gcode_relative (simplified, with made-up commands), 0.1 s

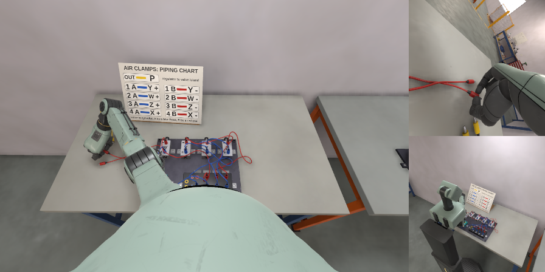R 535 487 33, 16 28 -95, -87 49 0, 1, tips 23 41 128, 25 68 131, 8 54 76, -14 51 68. Base. Head 0 56. Camera 101 1 811, 56 0 -83, 0 -100 0

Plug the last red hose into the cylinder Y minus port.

G91 G1 X0.0 Y0.1 Z2.3 A0.0 B0.0 C0.0 S0.4
